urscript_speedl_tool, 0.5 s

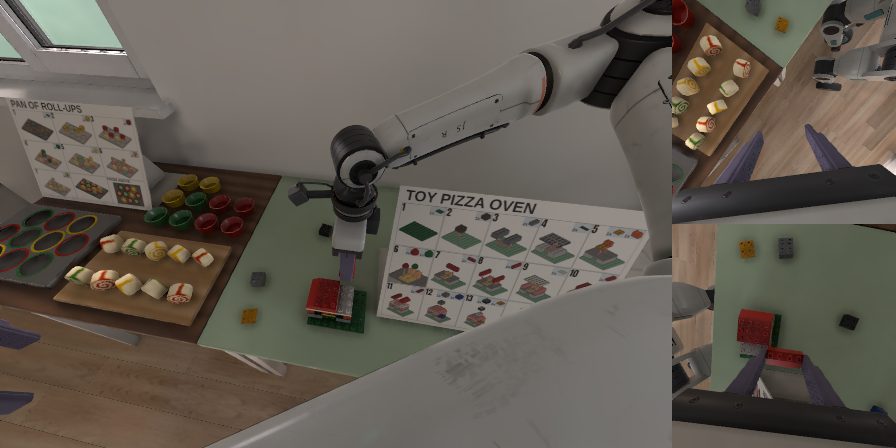R 27 422 250, 0 100 1, 15 -1 99, 63. L -427 355 44, 0 100 0, 58 0 -81, 76. Base. Head -20 50. Camera 532, 0 77 64, 100 0 0

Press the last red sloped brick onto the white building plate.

speedl(in_tool([-0.010, -0.114, 0.015, 0.00, 0.00, 0.00]), a=5) # right
rq_move(154) # right
speedl(in_tool([0.000, 0.000, 0.000, 0.00, 0.00, 0.00]), a=5) # left
rq_move(103) # left
set_base([0.000, 0.000, 0.000])
set_head([0.00, 0.00])
